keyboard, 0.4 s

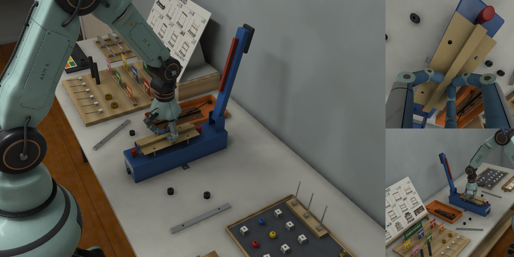R -84 756 918, -1 100 0, -49 0 87, 12, tips 0 -20 133, 8 8 130, -7 8 130. Base. Camera 863, 0 62 78, 100 0 0

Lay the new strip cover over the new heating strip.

> f1 i1 j1 x12
